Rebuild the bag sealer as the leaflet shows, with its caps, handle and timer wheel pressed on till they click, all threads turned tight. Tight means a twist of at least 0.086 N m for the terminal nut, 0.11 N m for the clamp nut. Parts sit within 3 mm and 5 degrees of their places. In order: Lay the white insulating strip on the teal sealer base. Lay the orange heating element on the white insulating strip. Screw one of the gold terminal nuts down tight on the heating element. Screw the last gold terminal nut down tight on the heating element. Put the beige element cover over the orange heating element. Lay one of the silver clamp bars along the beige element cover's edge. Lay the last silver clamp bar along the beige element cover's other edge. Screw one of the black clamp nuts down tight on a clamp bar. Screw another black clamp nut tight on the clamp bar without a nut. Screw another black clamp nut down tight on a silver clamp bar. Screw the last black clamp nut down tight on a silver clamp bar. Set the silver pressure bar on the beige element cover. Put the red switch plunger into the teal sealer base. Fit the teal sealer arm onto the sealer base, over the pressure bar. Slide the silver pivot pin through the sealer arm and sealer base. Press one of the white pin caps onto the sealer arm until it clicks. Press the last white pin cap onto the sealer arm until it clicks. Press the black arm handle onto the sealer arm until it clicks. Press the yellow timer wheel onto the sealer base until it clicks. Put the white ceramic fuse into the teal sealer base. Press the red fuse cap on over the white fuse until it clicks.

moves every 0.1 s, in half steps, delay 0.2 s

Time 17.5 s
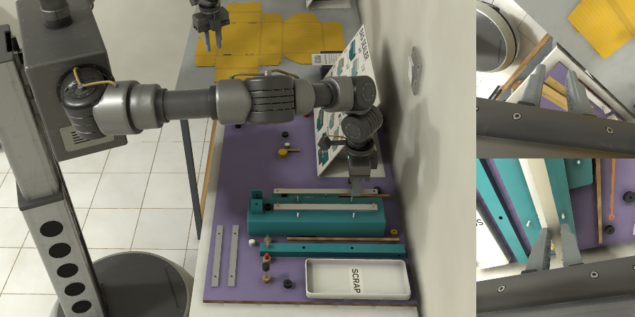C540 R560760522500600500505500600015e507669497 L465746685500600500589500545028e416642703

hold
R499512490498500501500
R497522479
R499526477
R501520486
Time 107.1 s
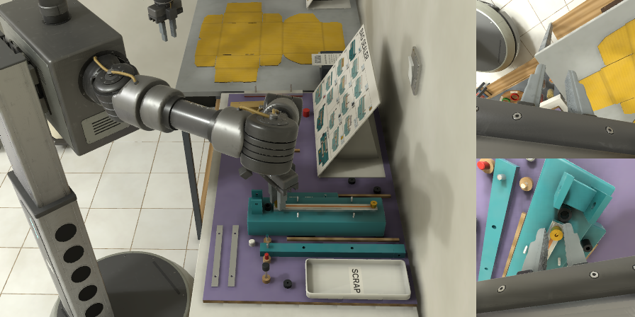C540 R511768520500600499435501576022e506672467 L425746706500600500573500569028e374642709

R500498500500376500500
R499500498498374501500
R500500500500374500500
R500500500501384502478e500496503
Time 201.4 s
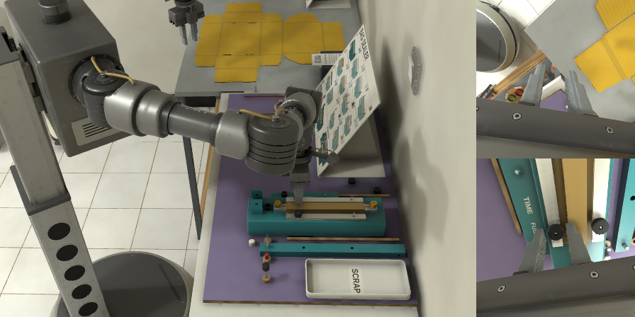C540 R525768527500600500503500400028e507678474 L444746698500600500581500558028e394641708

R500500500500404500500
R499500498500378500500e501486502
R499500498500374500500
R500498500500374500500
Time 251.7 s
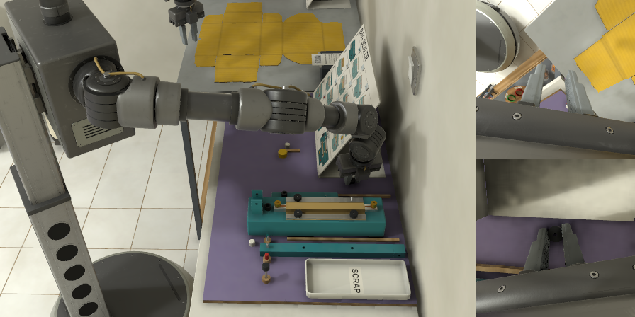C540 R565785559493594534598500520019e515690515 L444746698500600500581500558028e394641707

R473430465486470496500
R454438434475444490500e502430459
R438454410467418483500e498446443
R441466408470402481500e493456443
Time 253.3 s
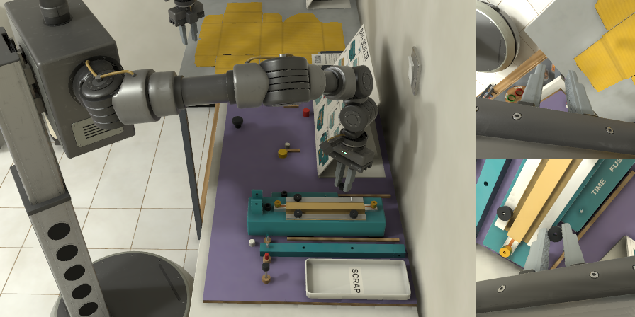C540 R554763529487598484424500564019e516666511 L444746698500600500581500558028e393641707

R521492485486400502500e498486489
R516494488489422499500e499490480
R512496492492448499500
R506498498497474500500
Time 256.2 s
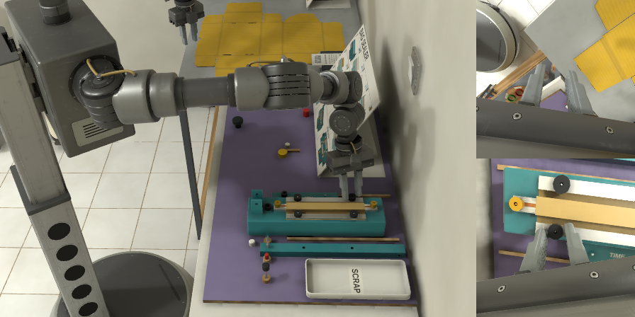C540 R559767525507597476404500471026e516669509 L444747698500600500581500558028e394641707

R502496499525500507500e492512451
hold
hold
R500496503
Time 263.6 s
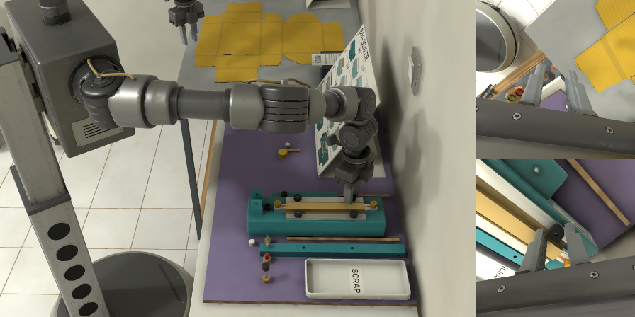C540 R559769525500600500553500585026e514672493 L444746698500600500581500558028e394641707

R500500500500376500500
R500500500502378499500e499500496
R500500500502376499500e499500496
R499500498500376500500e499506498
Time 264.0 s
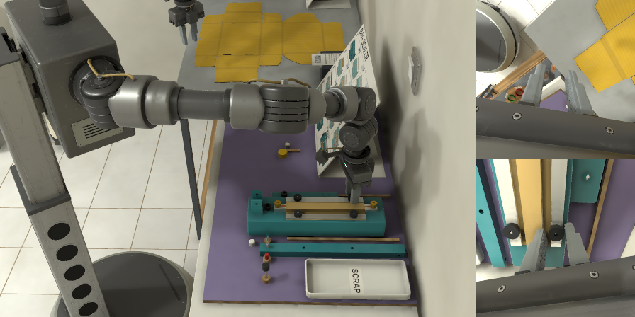C540 R559769525500600500469500595026e514671494 L444746698500600500581500558028e394641707

R500500500500382500474
R500500500500426500500
R501500502500470500500
hold
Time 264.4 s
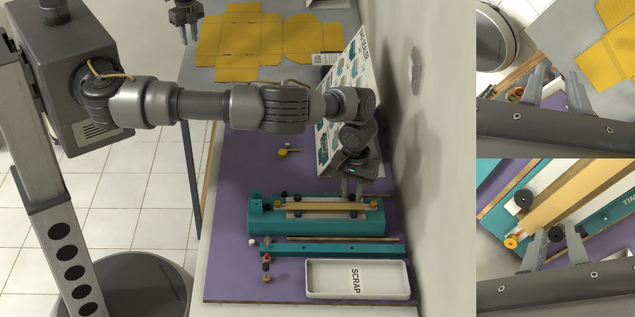C540 R559768525500600500407500538025e514672493 L444747698500600500581500558028e394641707

R500500503500508500500
R500500503500550500500
R501500502500596500500
R501500502500622500500
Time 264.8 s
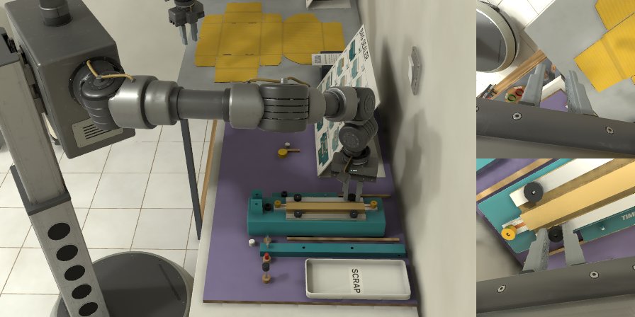C540 R559768525500600500404500526020e514671493 L444746698500600500581500558028e393641707

R501500502502630499500
R503500500502630499500
R503500500502628499500
R503500500500630500500e500512500
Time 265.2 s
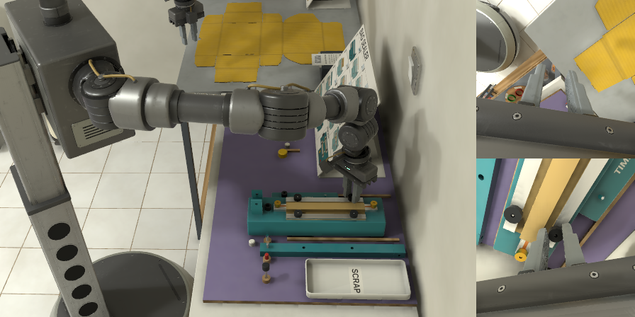C540 R559768525500600500448500585020e514675492 L444746698500600500581500558028e393641707

R504500499500630500500e498504501
R504500499500630500500e498500501
R503500497499628498500e500494500
R503500497499628498500
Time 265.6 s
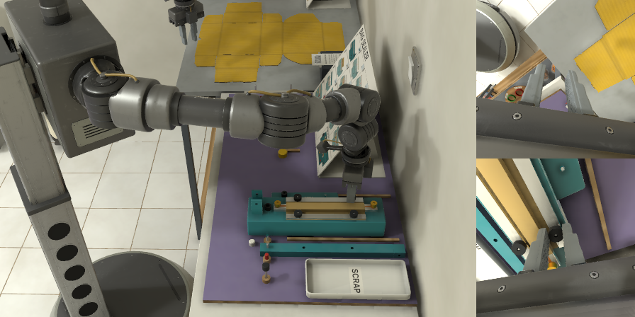C540 R559768525499600500534500594020e514678492 L444746698500600500581500558028e394641707

R502500496500628500500e500500497
R502500496500632500500e499500498
R500500494500630500500e500496497
R500500494498628501500e498500501
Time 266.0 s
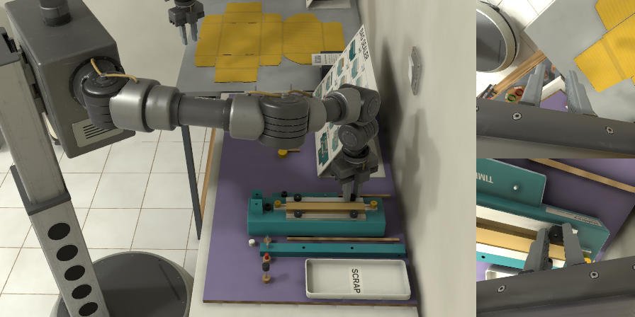C540 R559768526500600500595500532020e514678492 L444746698500600500581500558028e393641707

R499500496498630501500e498500501
R498500494498630501500e500500500
R498500494498630501500e501500502
R496500495498630501500e501502502
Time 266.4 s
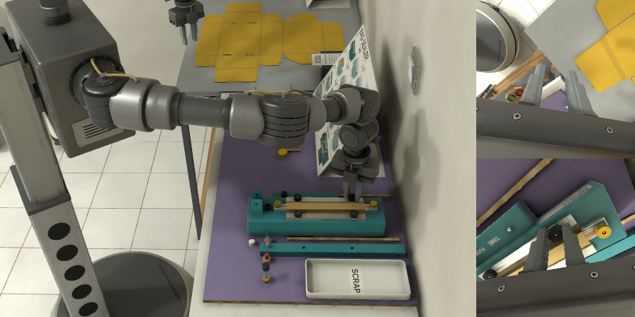C540 R560769526500600501584500446020e514678492 L444747698500600500581500558028e394641707

R496500495500628503500e500506500
R495500497501630502500
R496500498501622502500
R496500498501580502500
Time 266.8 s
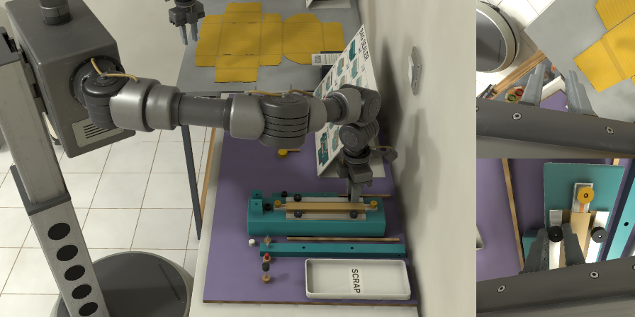C540 R560769525500600500510500400020e514678492 L444746698500600500581500558028e394641707

hold
hold
hold
R494498500500502500510
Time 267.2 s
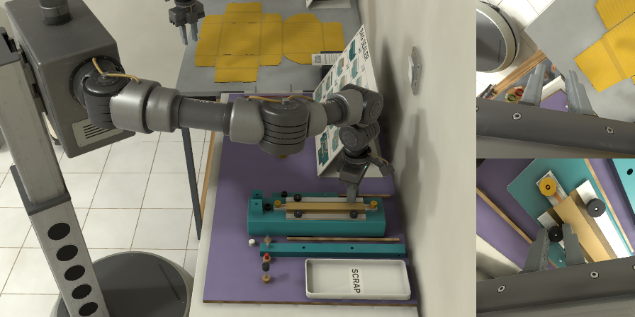C540 R560769525500600500455500411020e513681491 L444746698500600500581500558028e394641707

R494498500500502500506
hold
hold
hold
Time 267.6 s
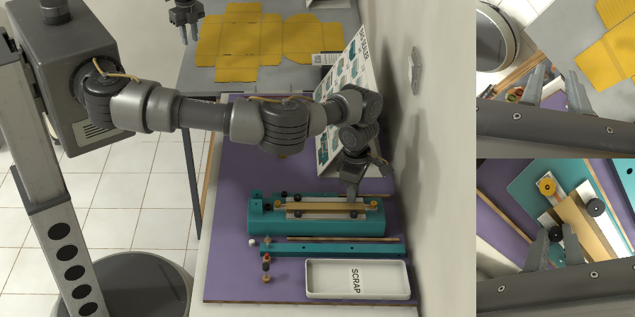C540 R560769525501600500454500411021e513681491 L444746698500600500581500558028e394641707

R502502499
R502502499501474502500e503492503
R500500500500426500500
R500500500500390500500
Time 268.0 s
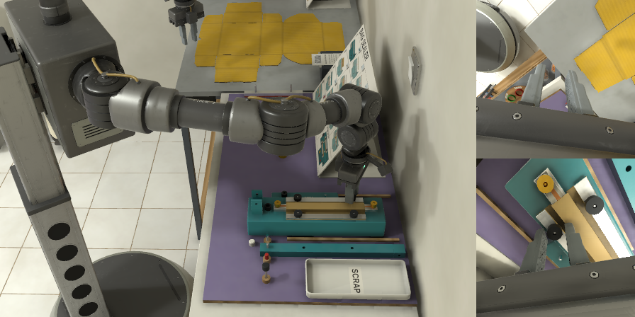C540 R559768525500600500454500411026e513681491 L444746698500600500581500558028e394641707

R500500500500378500500e502478506
R501500502500374500500
R501500502500374500500
R500500500500376500500
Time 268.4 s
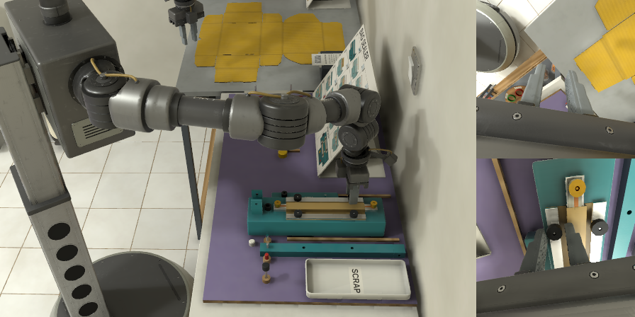C540 R559768525500600500518500402026e514678491 L444746698500600500581500558028e394641707

R500500500500376500500e502478506
R500500500500374500500
R500500500500374500500
R500500500500374500500e500500500
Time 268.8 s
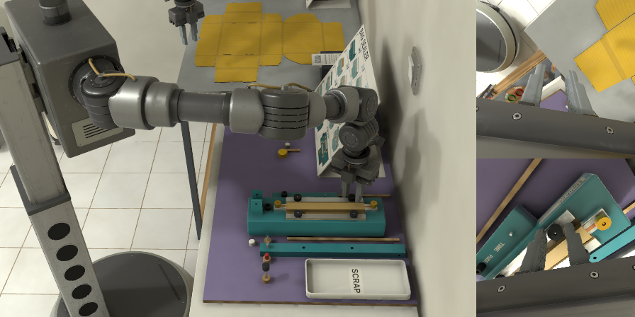C540 R559769525500600500588500452026e514673493 L444746698500600500581500558028e394641707

R500498500500376500500
R499500498500376500500e500502497
R502498499500376497500e499502496
R500502500500376500500
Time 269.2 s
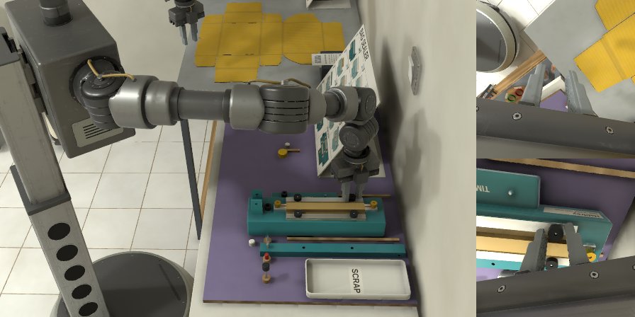C540 R559769525499600500592500539026e514672493 L444747698500600500581500558028e393641707

R500500500500376500500e500500503
R500500500500374500500e500504497
R502500499502374499500
R500500500500374500500e502498499
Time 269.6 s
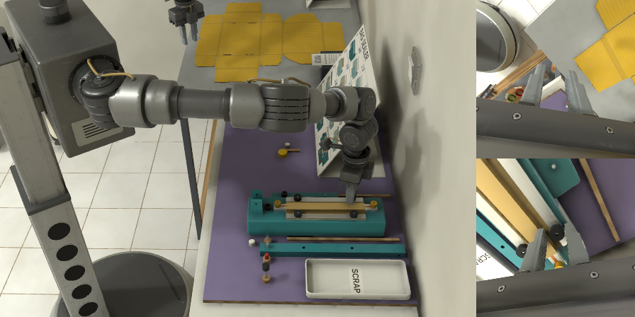C540 R559768525500600500528500596026e514671494 L444746698500600500581500558028e394641707

R500500500500374500500
R500500500500376500500e500502500
R501500502502374499500e499504496
R500502500500402500474
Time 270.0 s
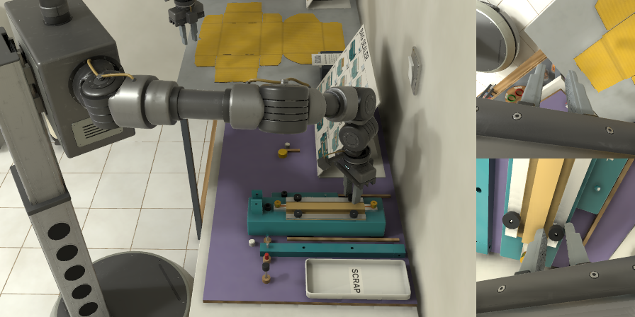C540 R559768525500600500443500582026e514671494 L444746698500600500581500558028e394641707

R500500500500450500500
hold
R500500500500498500500
hold
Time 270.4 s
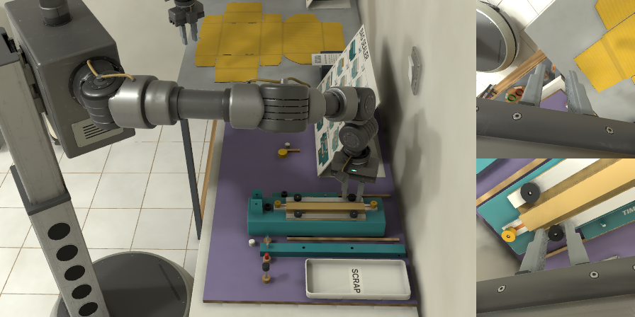C540 R559768525500600500405500530023e514671494 L444746698500600500581500558028e393641707

hold
R500500500500528500500
R500500500500576500500
R500500500500612500500
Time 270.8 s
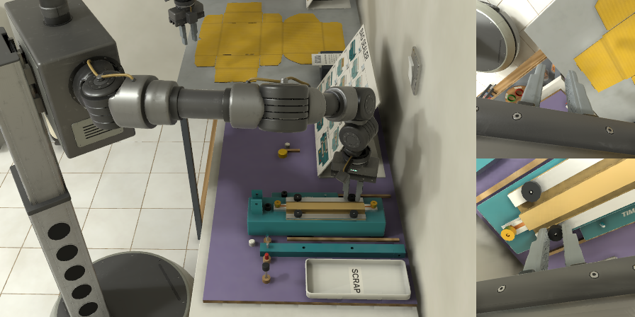C540 R559769525500600500405500530019e514671494 L444746698500600500581500558028e393641707

R500500500500624500500
R500500500500626500500
R502500499500626500500
R502500499500626500500e499510498
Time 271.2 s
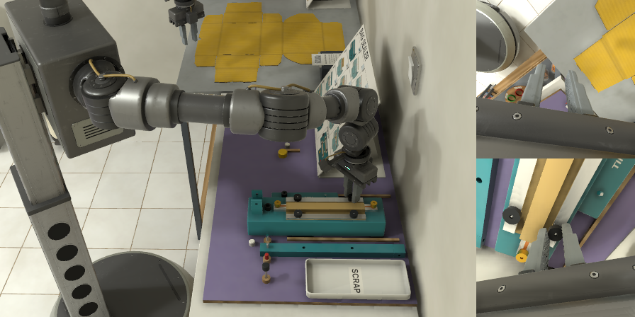C540 R559769525500600500452500588019e514675492 L444746698500600500581500558028e393641707

R502500499500626500500
R502500499500626500500e500500500
R502500499500626500500e500496500
R500500497500626500500e502494499
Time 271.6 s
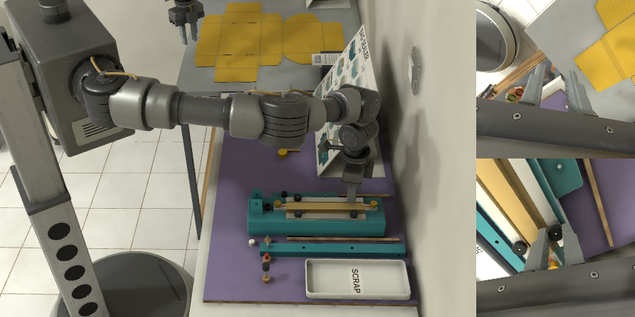C540 R559769525500600500539500592019e514678492 L444746698500600500581500558028e394641707

R500500497500626500500
R500500497500628500500e502500499
R499498498500628500500e497500497
R499498498500626500500e500500497
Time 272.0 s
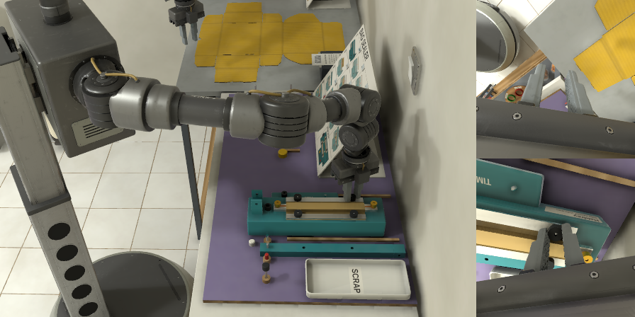C540 R559769525500600500596500527019e514678492 L444746698500600500581500558028e394641707

R499498498500626500500e500498497
R499498498500626500500e502498499
R499498498498628501500e501500504
R499498498498628501500e501500504
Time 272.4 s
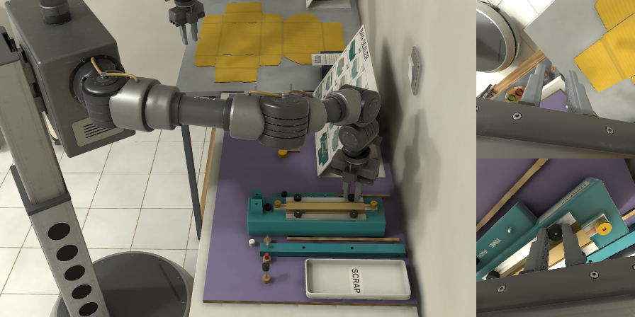C540 R559769525500600501581500442019e513678491 L444747698500600500581500558028e394641707

R499498498500626500500e500496500
R499498498500626500500
R499498498500626500500
R499498498503598500500
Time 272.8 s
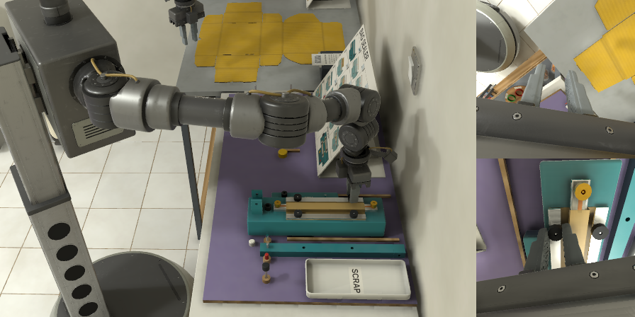C540 R560769525500600500504500400019e514678492 L444746698500600500581500558028e394641707

R499498498503552500500
hold
hold
R499498498500500500500
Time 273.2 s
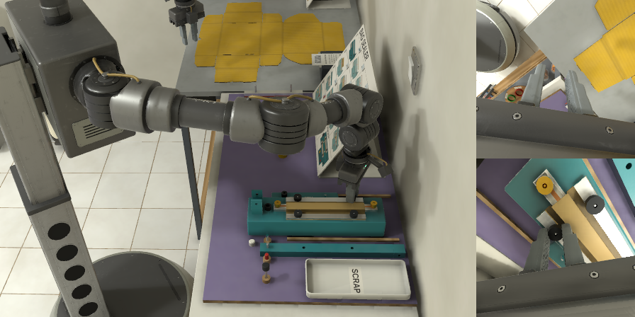C540 R560769525500600500450500413019e513681491 L444746698500600500581500558028e394641707

R499498498500500500510
R499498498500500500507
hold
hold
R500500500500490500500
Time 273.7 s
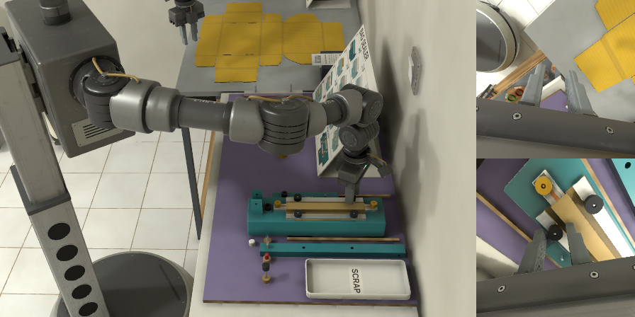C540 R559768525500600500450500413026e513681491 L444746698500600500581500558028e394641707

R501500502500450500500
R501500502500404500500e500482506
R498500501500380500500
R497500500500374500500
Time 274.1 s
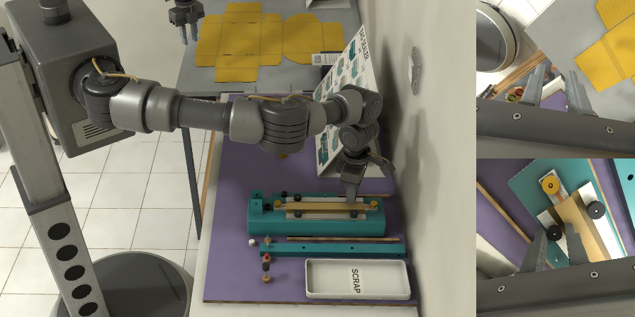C540 R559768525500600500471500404026e513680491 L444746698500600500581500558028e394641707

R500500500500374500500
R500500500500372500500e502478506
R500500500500372500500
R500500500500372500500
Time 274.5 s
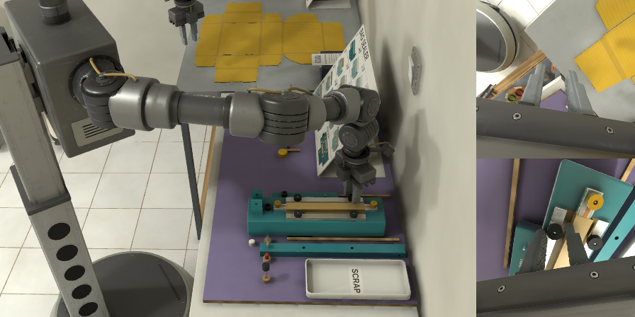C540 R559768525500600500556500417026e514677492 L444746698500600500581500558028e394641707

R500500500500374500500
R500500500502376499500
R500500500500374500500e501492502
R500498500500374500500e502502499
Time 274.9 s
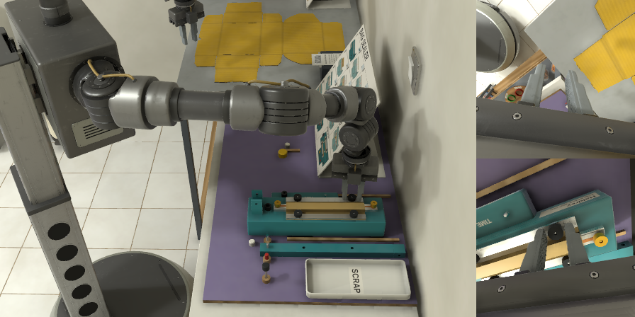C540 R559769525500600500600500493026e514672493 L444746698500600500581500558028e393641707

R500500500500374500500
R500500500500376500500e502504496
R500500500499376498500
R500500500500374500500e502500499
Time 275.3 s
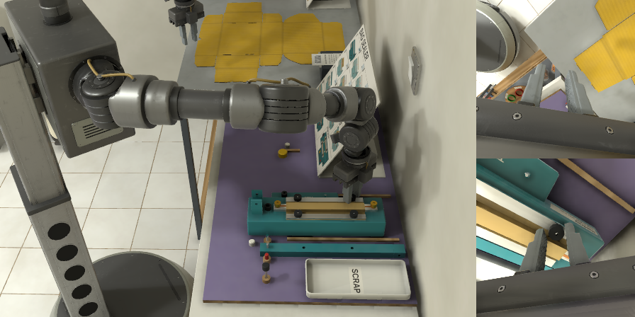C540 R559768525500600500568500574026e514671494 L444746698500600500581500558028e394641707

R502500499500374500500e502500499
R502500499500374500500e500506497
R500500500500374500500
R498500501500374500500e500500497
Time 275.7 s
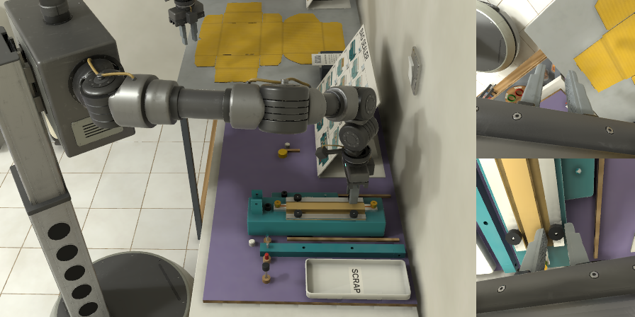C540 R559769525500600500485500599026e514672494 L444746698500600500581500558028e394641707

R500500500500374500500
R499500498500374500500e500498497
R500500500501374502500e500504500
R500500500501384502474
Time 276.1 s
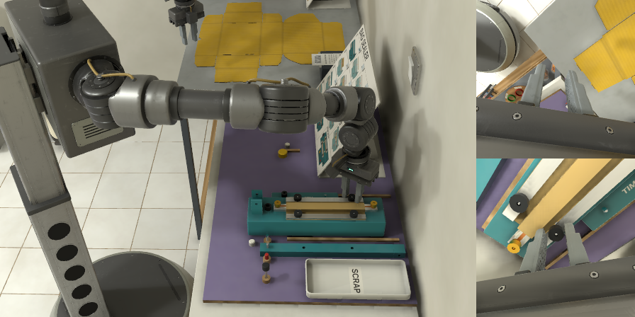C540 R559768525500600499413500550026e514672494 L444746698500600500581500558028e394641707

R500500500500424500500
hold
R498500501500494500500
hold
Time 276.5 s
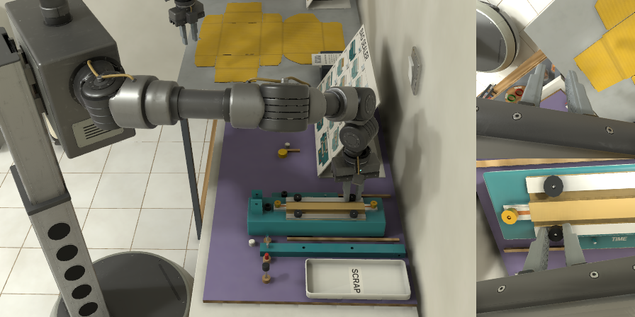C540 R559769525500600500401500485020e514671494 L444746698500600500581500558028e393641707

hold
R498500501500552500500
R498500501500600500500
R498500501502624499500
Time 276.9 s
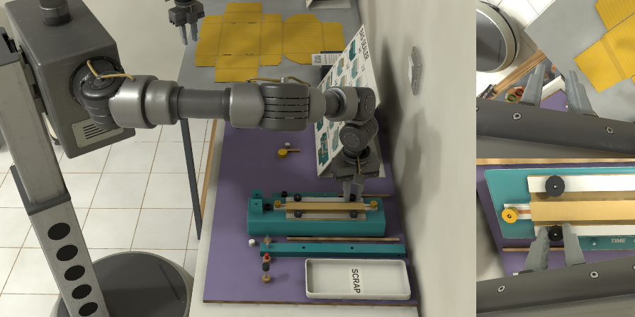C540 R559769525500600500401500487020e514671494 L444746698500600500581500558028e393641707

R500500500502626499500
R501500502500628500500
R501500502500628500500
R501500502502626499500e500510494
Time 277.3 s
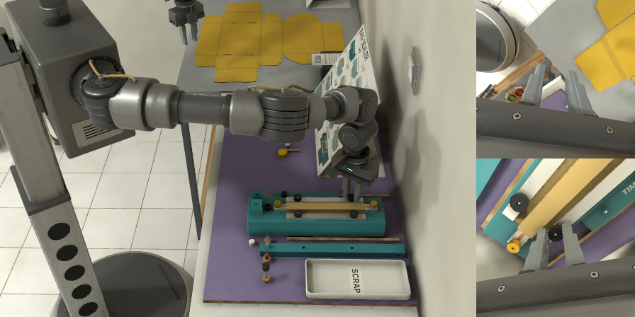C540 R559769525500600500426500567020e514675492 L444746698500600500581500558028e393641707

R503498500502626499500
R502498499502626499500e499498496
R502498499502626499500e499496498 Le498504501
R503500497500626500500e498496501
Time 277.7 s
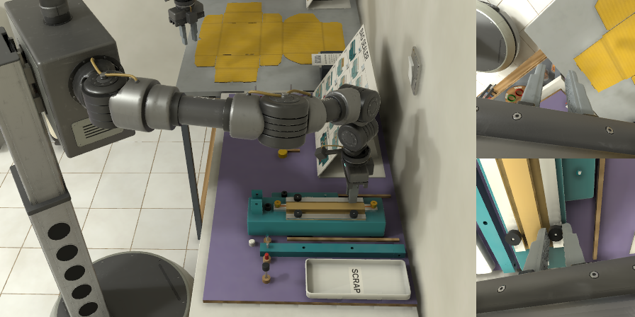C540 R559769525500600500506500600020e514678492 L444746698500600500581500558028e394641707

R503498497500626500500e501498502
R503498497500626500500
R502498496500628500500e497500497
R502498496500628500500
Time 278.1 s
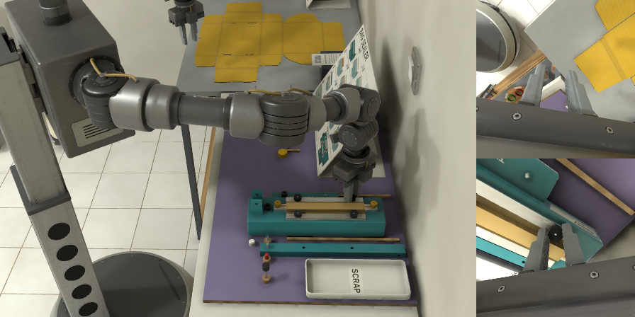C540 R559769526500600500581500558020e514678492 L444746698500600500581500558028e393641708

R500498497500626500500e499492498
R499498496500626500500
R499498496498626501500e498498501
R499498496498626501500e503500503
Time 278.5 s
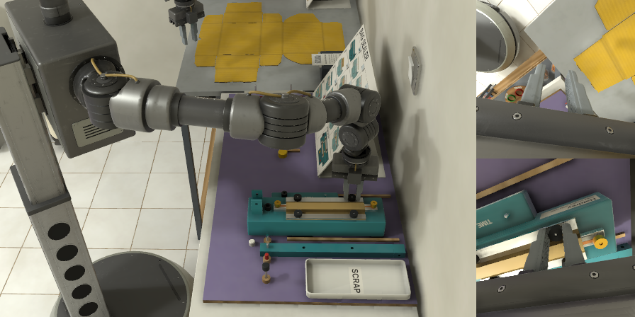C540 R560769526500600501596500472019e514678491 L444746698500600500581500558028e393641707

R499498496498626501500e501496504
R497498497500630500500e502494499
R497498497500628500500
R497498497501626502500
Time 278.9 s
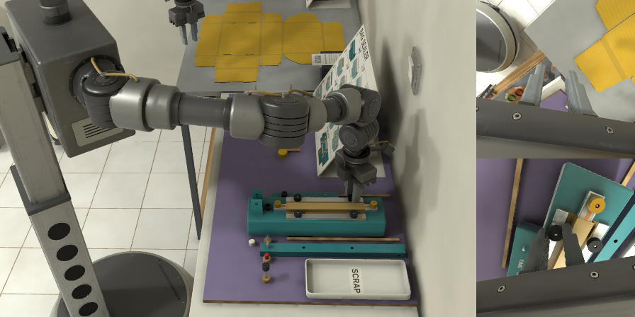C540 R560769525500600500539500408019e514678492 L444746698500600500581500558028e394641708

R496498498501620502500e498516494
R496498498501578502500
R497498500500534500500
hold
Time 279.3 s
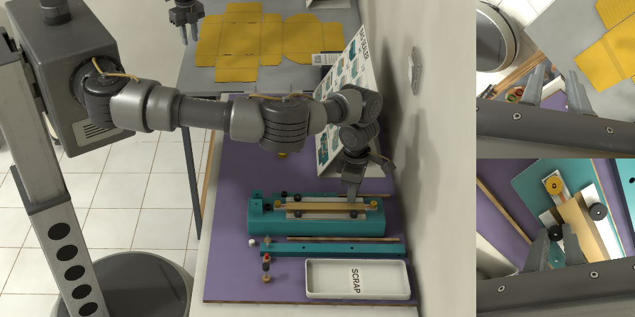C540 R560769525500600500457500410019e513680491 L444747698500600500581500558028e394641708

hold
R497498500501510502500
R497498500501516502500
R497498500500514500500
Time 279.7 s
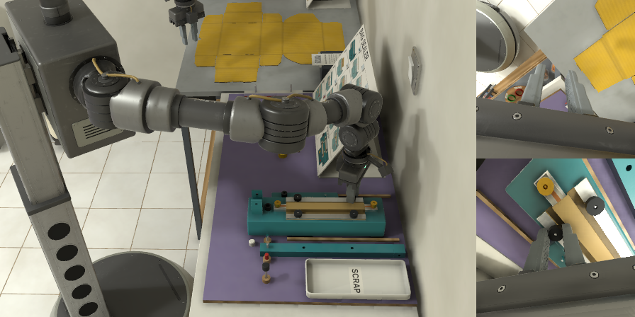C540 R560769525500600500451500413019e513680491 L444746698500600500581500558028e393641708

hold
hold
R497498500500502500510
R497498500500500500507
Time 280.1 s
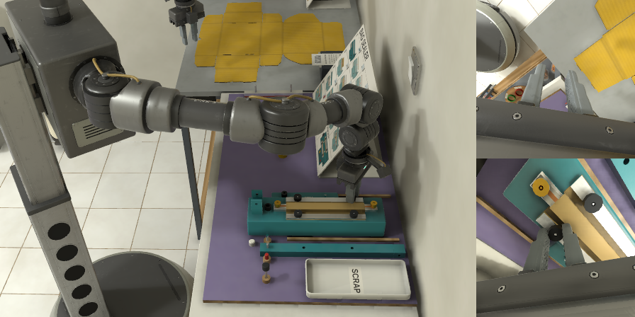C540 R560769525500600500445500417020e513681491 L444746698500600500581500558028e393641708

hold
hold
R500500500501494502500
R500500500501458502500
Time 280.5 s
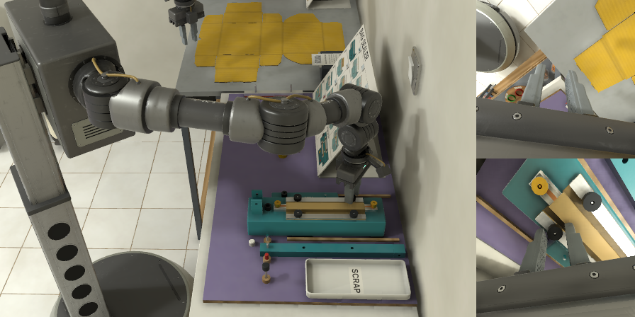C540 R559768525500600500445500417027e513681491 L444746698500600500581500558028e393641708

R500500500500418500500e500482503
R500500500500398500500
R500500500500394500500
R500500500500394500500
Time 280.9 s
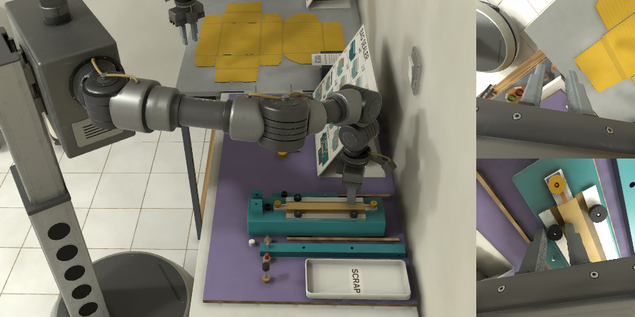C540 R559768525500600500480500402027e513679491 L444746698500600500581500558028e393641708

R500500500500392500500
R500500500500392500500e501480507
R500500500500394500500
R501500502502394499500
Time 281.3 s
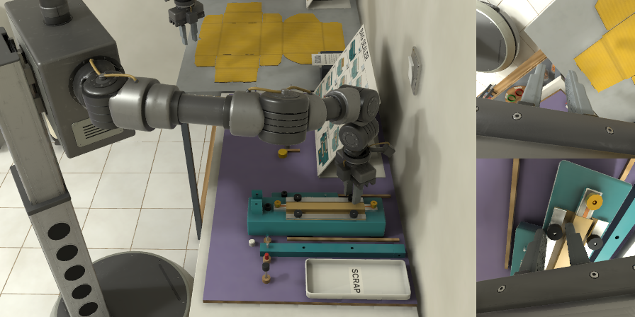C540 R559769525500600500553500415026e514676492 L444746698500600500581500558028e393641708

R500500500500400500474
R500500500500434500500
R500500500
hold
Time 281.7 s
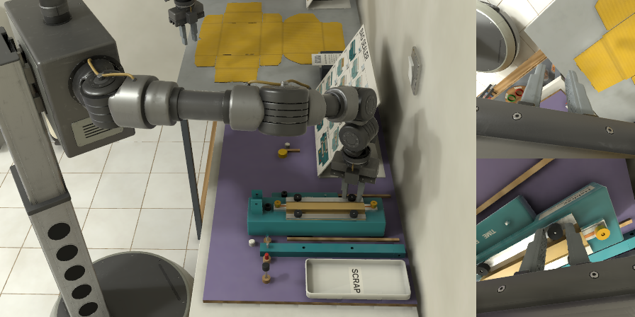C540 R559768525500600500596500471026e514673493 L444746698500600500581500558028e394641708

hold
hold
R500500500500540500500
R500500500500582500500e500510494
R500500500500602500500
